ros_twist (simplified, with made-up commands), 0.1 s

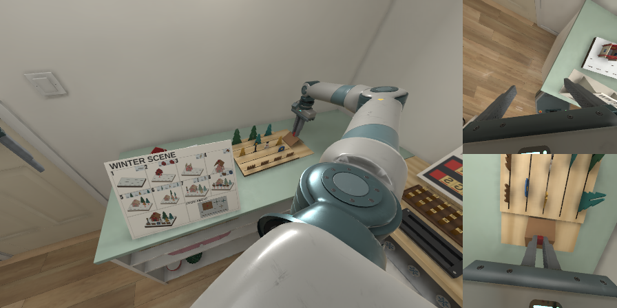R 343 -874 74, 0 0 -100, 91 -42 0, 15. L 684 159 308, -1 1 -100, 9 -100 -1, 128. Base. Head -47 44. Camera 111 -63 633, 49 -52 -70, -73 -68 0

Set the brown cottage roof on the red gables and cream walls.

right_twist: {linear: {x: 0.034, y: 0.052, z: 0.197}, angular: {x: 0.02, y: 0.02, z: 0.04}}
right_gripper: {position: 0.000}
left_twist: {linear: {x: 0.000, y: 0.000, z: 0.000}, angular: {x: 0.00, y: 0.00, z: 0.00}}
left_gripper: {position: 0.128}
cmd_vel: {linear: {x: 0.000, y: 0.000}, angular: {z: 0.00}}
head: {pan: 0.00, tilt: 0.00}
